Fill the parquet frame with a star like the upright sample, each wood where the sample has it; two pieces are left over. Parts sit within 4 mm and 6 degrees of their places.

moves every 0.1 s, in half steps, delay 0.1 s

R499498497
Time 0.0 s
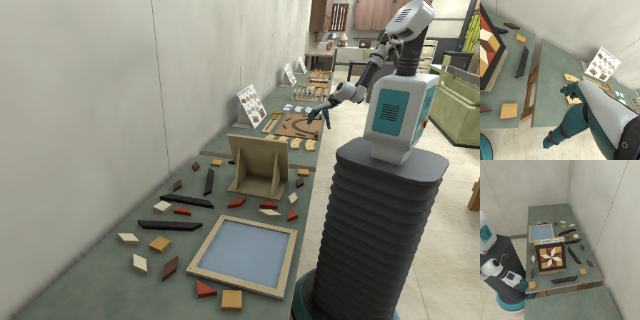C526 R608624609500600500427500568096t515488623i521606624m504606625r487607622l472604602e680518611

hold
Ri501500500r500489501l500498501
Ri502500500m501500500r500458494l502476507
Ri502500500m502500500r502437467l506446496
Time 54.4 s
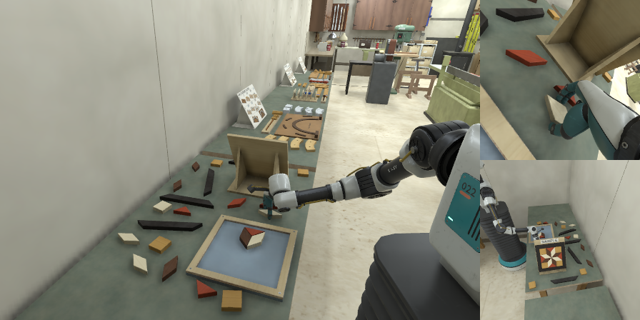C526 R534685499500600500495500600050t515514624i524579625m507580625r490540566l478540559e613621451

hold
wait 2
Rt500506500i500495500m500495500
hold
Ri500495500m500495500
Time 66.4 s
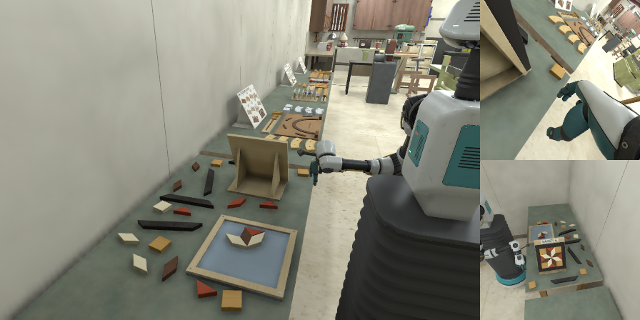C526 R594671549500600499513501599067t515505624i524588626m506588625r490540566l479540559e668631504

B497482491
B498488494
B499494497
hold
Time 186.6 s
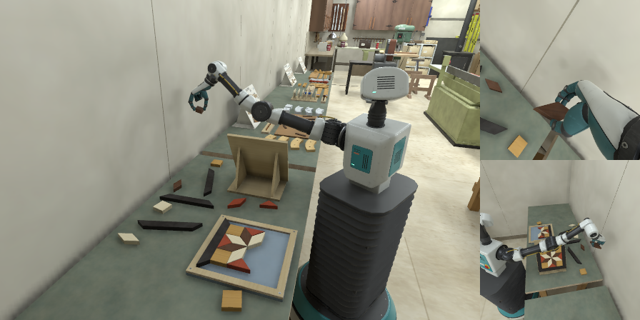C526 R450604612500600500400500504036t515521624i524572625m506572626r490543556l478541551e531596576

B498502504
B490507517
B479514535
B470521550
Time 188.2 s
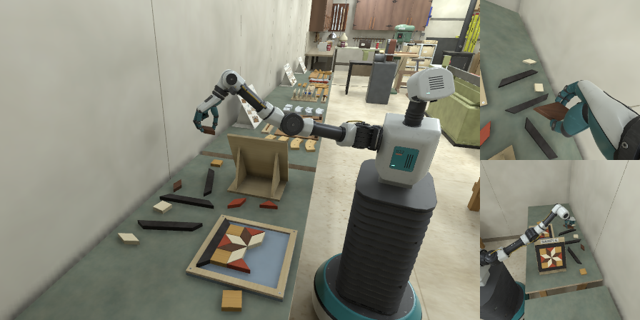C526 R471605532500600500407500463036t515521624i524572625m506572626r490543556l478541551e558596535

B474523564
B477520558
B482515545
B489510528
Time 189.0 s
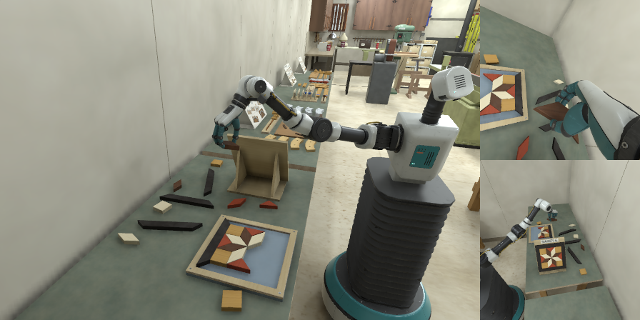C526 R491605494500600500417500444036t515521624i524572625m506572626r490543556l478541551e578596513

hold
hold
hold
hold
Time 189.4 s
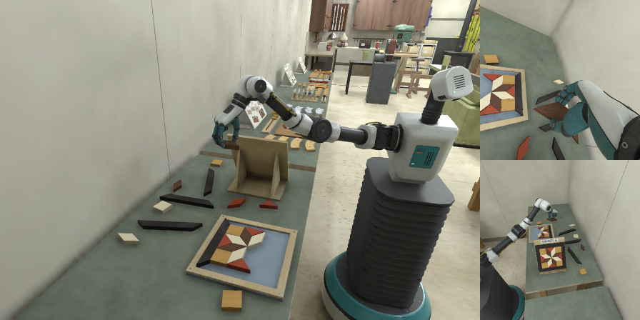C526 R492604494500600500417500444036t515521624i524572625m506572626r490543556l478541551e578596513

hold
hold
hold
R514496492500496500500
R520498477500492500500
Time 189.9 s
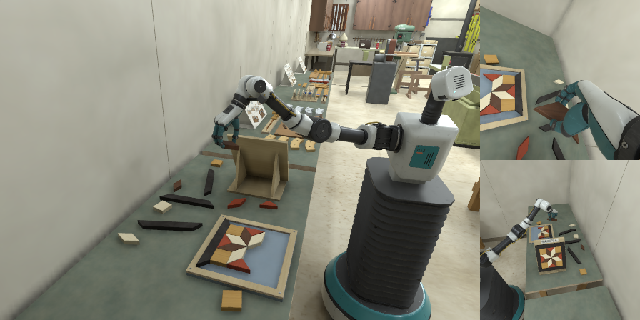C526 R491604494500600500417500444036t515521624i524572625m506572626r490543556l478541551e578596513

R532498458500484500500
R542498444500478500500
R554496425500470500500
R563498409500466500500
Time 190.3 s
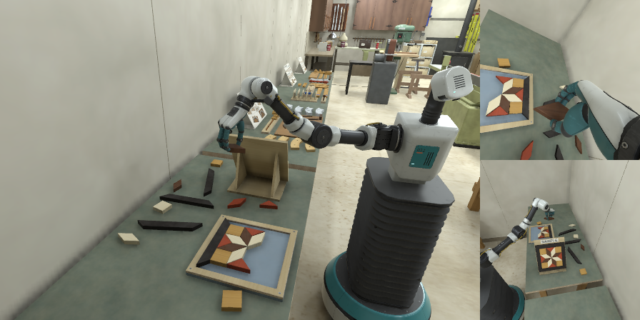C526 R497604485500600501424500435036t515521624i524572625m506572626r490543556l478541551e578600511

R568500401498464499500
R567506402498464499500
R560526410498466499500
R556552417498468499500
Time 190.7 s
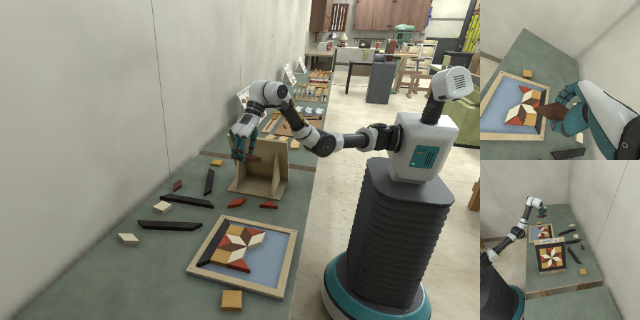C526 R508605468500600500440500420036t515521624i524572625m506572626r490543556l478541551e581606504

R548576431498472499500
R541590443498478499500
R533600457500482500500
R527604462500486500500
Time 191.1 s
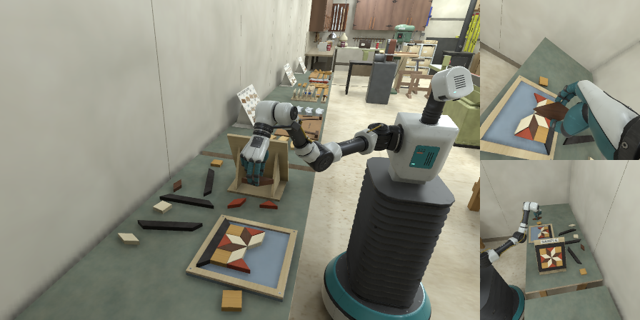C526 R518619453500600500457500410036t515521624i524572625m506572626r490543556l478541551e581621504

R523608469498488499500
R520610474498490499500
R516614481498492499500
R514614485498494499500
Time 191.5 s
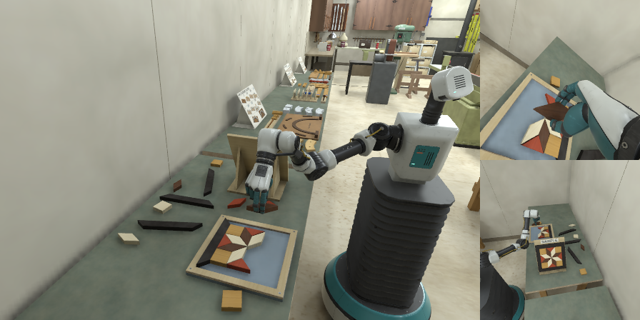C526 R522644445500600500466500406036t515521624i524572625m506572626r490543556l478541551e580636512

R511614490498496499500
R509612493500496500500
R506594497
R505568499
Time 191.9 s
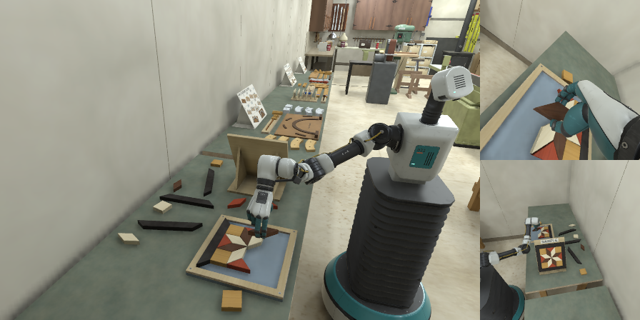C526 R524667443500600500469501405036t515521624i524572625m506572626r490543556l478541551e581646520

R504538500
R503516502
hold
Ri500495500
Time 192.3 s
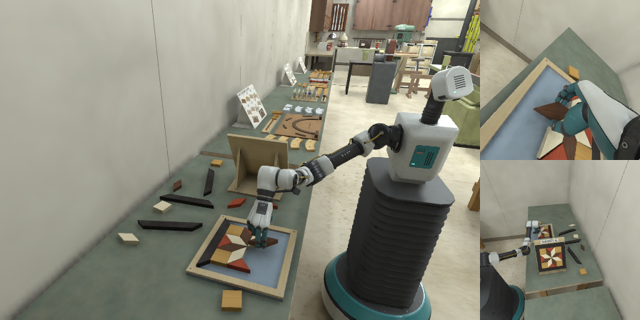C526 R524675443500600500469500405036t515521624i524572625m506572626r490543556l478541551e582650522

hold
hold
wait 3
R502496501t500513497i500496499m500492498
hold
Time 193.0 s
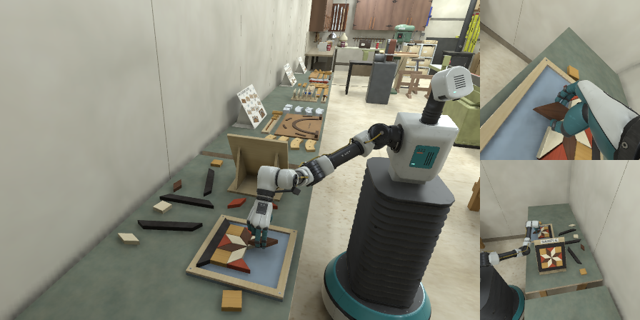C526 R524675443500600500469500405036t515521624i524572626m506572626r490543556l478541551e582650522

R502496501t500512497
Rt500513497i499495499
Rt500514497
hold
R503500502499498502500t501514497
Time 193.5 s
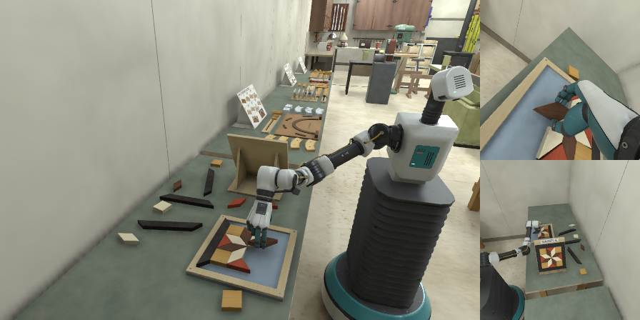C526 R524675443500600500469500405036t514521624i524572626m506572626r490543556l478541551e582650522

R505508503
R504518505499498502500
R502526504
R501526505
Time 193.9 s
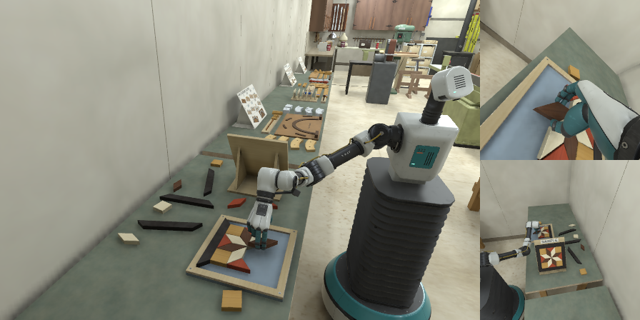C526 R524677443499600500470500405036t514522624i524572626m506572626r490543556l478541551e582651523

R500520507
R499512509
R499504509
R500502507
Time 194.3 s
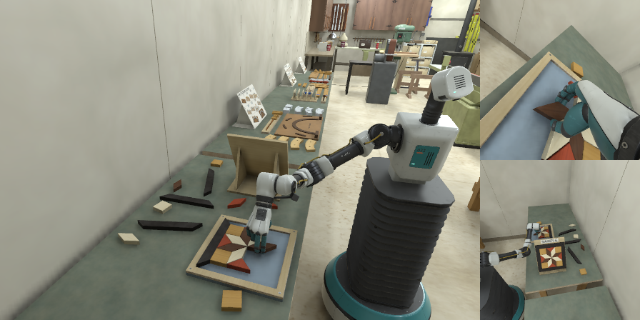C526 R524682444499600500470500405036t514522624i524572626m506572626r490543556l478541551e583652525

hold
hold
hold
Rt501511498i500496499m499493498
Rt500504500i500499500m500498500
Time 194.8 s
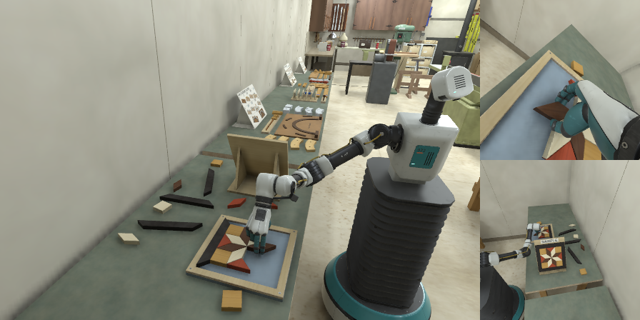C526 R523683445499600500470500405036t515522624i524573626m506572626r490543556l478541551e583652525

Rt500499500i500501500m500501500
Rt500497500i500503500m500503500
Rt500495500i500505500m500505500
Rt500484500i500515500m500516500r500498504l500500503
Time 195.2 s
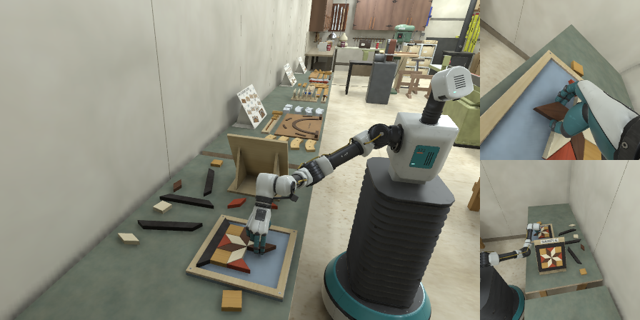C526 R523683445499600500470500405040t515519624i524574626m506574626r490543556l478541551e583652525

Ri499512500m500513500l500499503
Rt500491500m500508499r500498507l501498506
Rr500500504
Rr500500504l500500503
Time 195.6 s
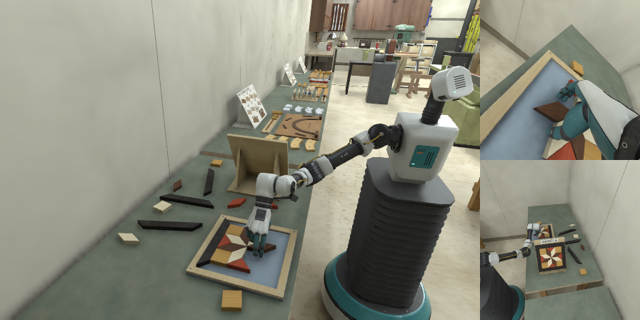C526 R523683445499600500470500405067t515505625i524587626m506588626r490541560l478540555e583652525

Rl500500502
R503494502r500500502
R503492502
R503482502r500499501l500500501
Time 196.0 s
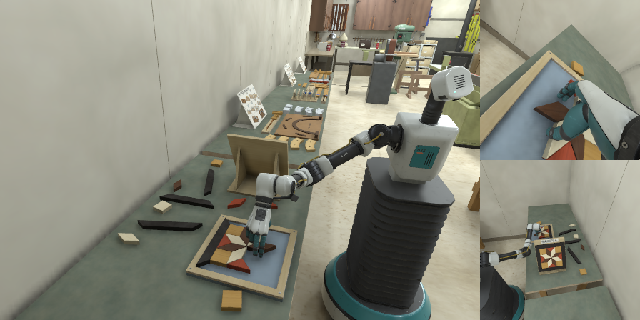C526 R523683445499600500470500405068t515505625i523588626m506588625r490541565l479539559e583652525

R503468502r500499501
R503446502t500501500
R503428502
R502402501
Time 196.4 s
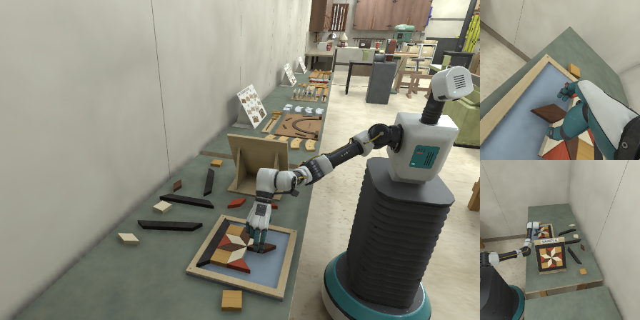C526 R523676445499600500470500405067t515505625i523588626m506588625r490540566l478539559e582650525

R501386503
R501376503
R501378505
R501378505
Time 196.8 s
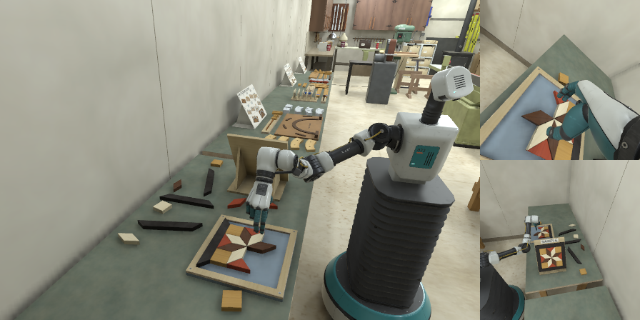C526 R523654445499600500470499405067t515506625i523588626m506588625r490540566l478539559e580643520

R501376505
R501376505
R500376507
R499376509500502500500
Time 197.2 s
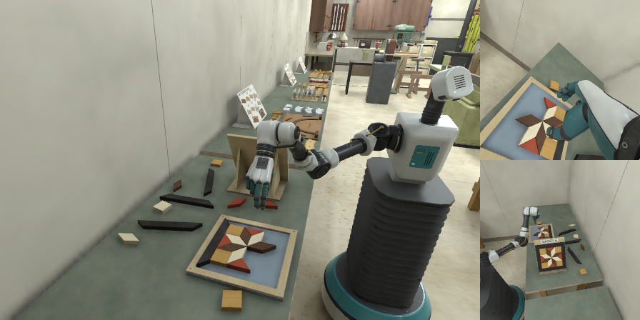C526 R522631445499600499470499405067t515506625i523588626m506588625r490540566l478539559e581631507

R498378511
R496386514
R494394518499502502500
R488420528499504502500
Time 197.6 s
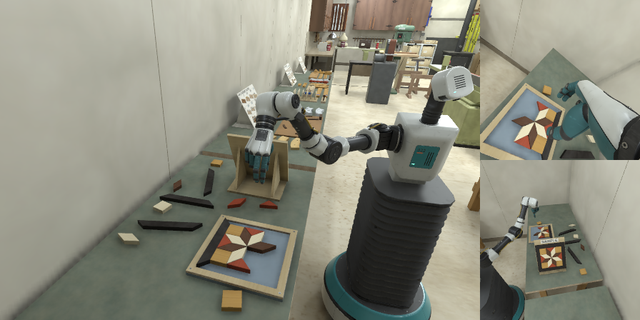C526 R521608447500600499469500405067t515506625i523588626m506588625r490540566l478539559e585609496

R479458539501506503500
R479488539
R488500525
hold
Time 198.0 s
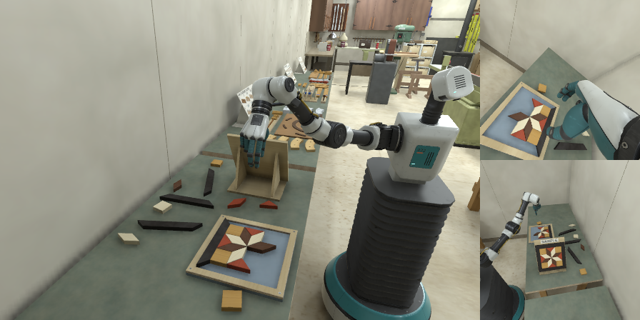C526 R517601454499600500467499406067t515506625i523588626m506588625r490540566l478539559e586595497

R503496502
hold
R505496503
hold
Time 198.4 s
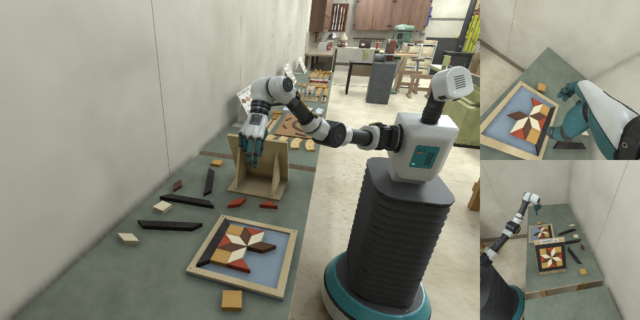C526 R516601454499600500466499406067t515506625i523588626m506588625r490540566l478539559e586594497

hold
hold
hold
R508498502
R510498503
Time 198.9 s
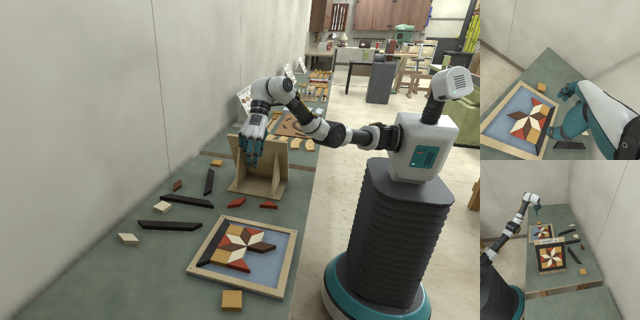C526 R516601454499600500466499406067t515506625i523588626m506588625r490540566l478539559e586595498

hold
hold
hold
B501499497
B503497489
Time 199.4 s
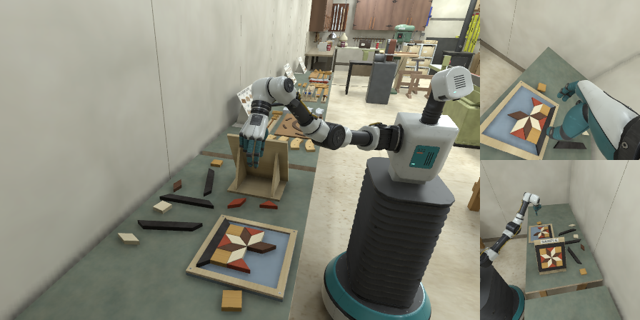C526 R517601454499600500466499406067t515506625i523588626m506588625r490540566l478539559e586596497

B505494477
B507491466
B510488455
B512485445
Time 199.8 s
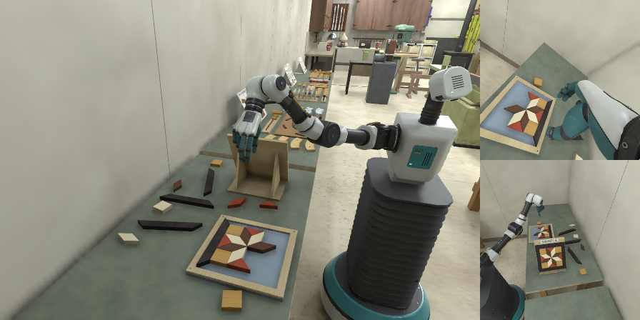C526 R509601464499600500461499408067t515506625i523588626m506588625r490540566l478539559e581596503

B513482437
B514481431
B516480425
B517478420
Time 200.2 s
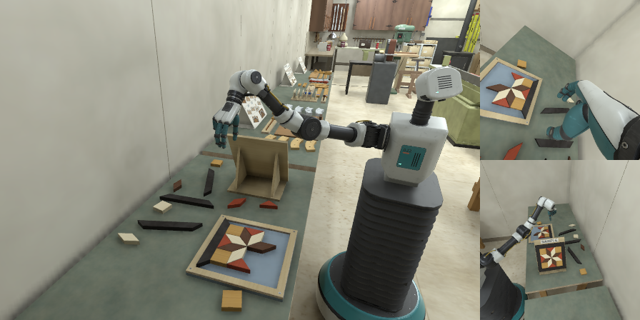C526 R490601496499600500445499416067t515506625i523588626m506588625r490540566l478539559e568596522

B517477420
B516478420
B516478421
B515479425
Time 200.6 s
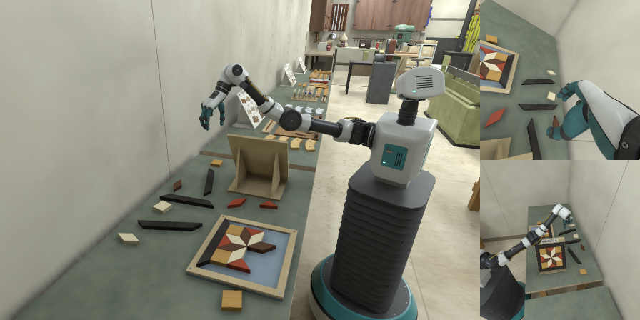C526 R474601543499600500427499432067t515506625i523588626m506588625r490540566l478539559e556596550

B514481431
B513483437
B512485446
B510488454
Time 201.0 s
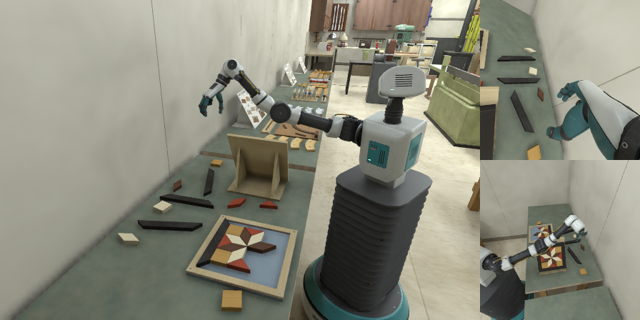C526 R470601586499600500415499448067t515506625i523588626m506588625r490540566l478539559e551596576

B508491465
B505494477
B502497489
hold
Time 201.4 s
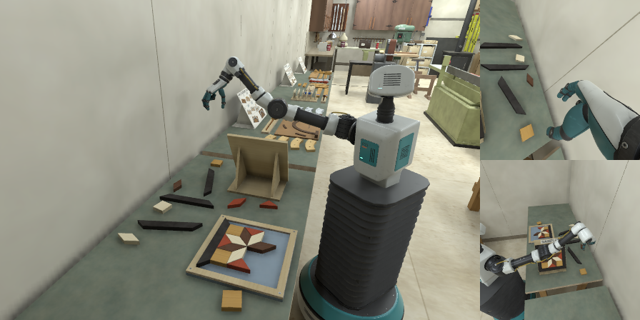C526 R471601608499600500410499457067t515506625i523588626m506588625r490540566l478539559e551596590

hold
hold
hold
hold
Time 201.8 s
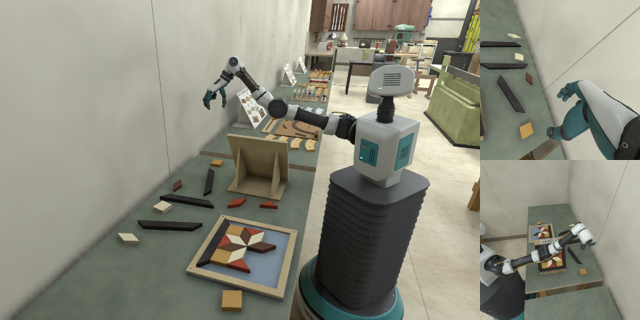C526 R472601610499600500409499458067t515506625i523588626m506588625r490540566l478539559e551596591

hold
hold
R505496499500504500500
R505498503500510500500
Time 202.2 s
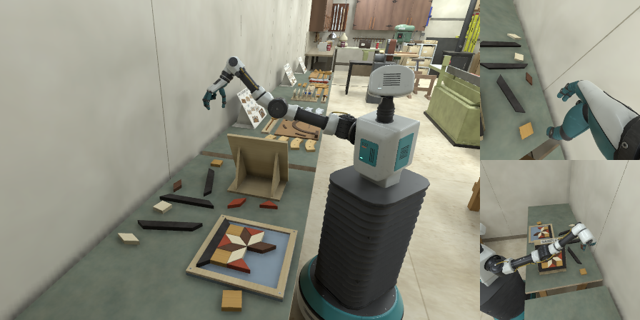C526 R472601610499600500409499458067t515506625i523588626m506588625r490540566l478539559e551596591

R504498505500516500500
R504496509500522500500
R505496512500530500500
R504496516500536500500
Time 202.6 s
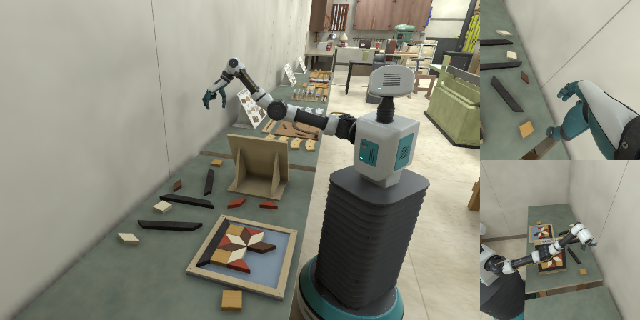C526 R471601611499600500405500470067t515506625i523588626m506588625r490540566l478539559e550598591

R503498518500538500500
R502504517500538500500
R503528515500538500500
R503556515500538500500
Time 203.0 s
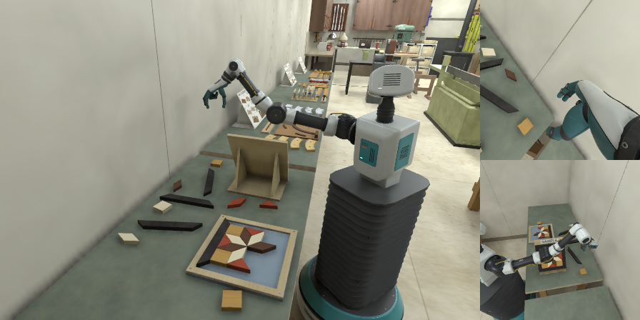C526 R471602615500600500400500495067t515506625i523588626m506588625r490540566l478539559e550603590

R503584515500534500500
R502600513500526500500
R504608509500520500500
R503608506500516500500
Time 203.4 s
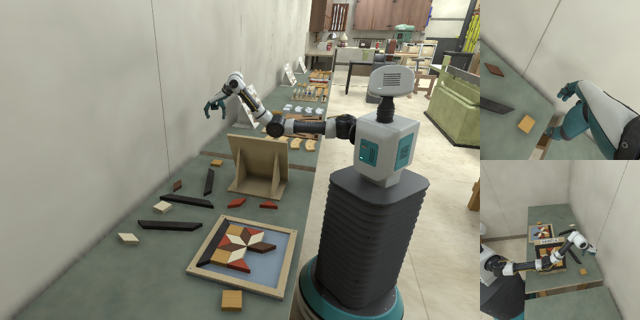C526 R471617618500600500401500515067t515506625i523588626m506588625r490540566l478539560e551622597

R504606505500512500500
R503608502498510499500
R505608503498508499500
R503610502500506500500
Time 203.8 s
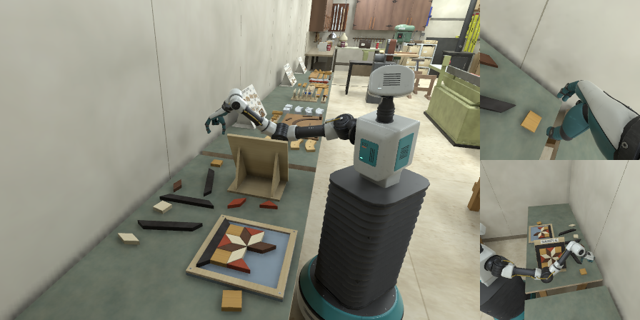C526 R471639619500600501403500524067t515506625i523588626m506588625r490540566l478539559e560637609

R503610502500504500500
R503606499500504500500
R503588499
R503564499
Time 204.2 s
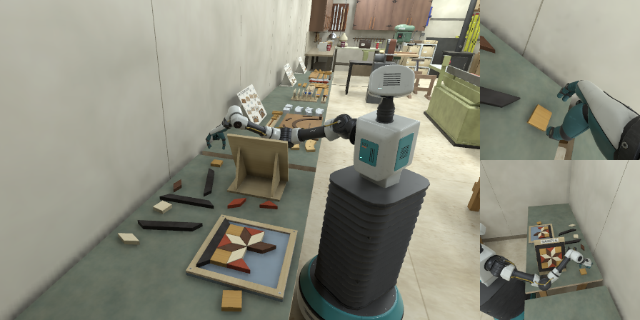C526 R471664619500600500404500528067t515506625i523588626m506588625r490540566l478539560e568646617

R504536500
R504514500
hold
R503496499
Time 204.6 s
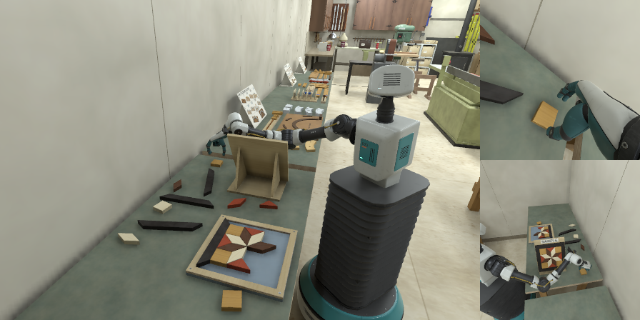C526 R471671619500600501404500528067t515506625i523588626m506588625r490540566l478539560e571649619

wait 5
R502494501
hold
hold
hold
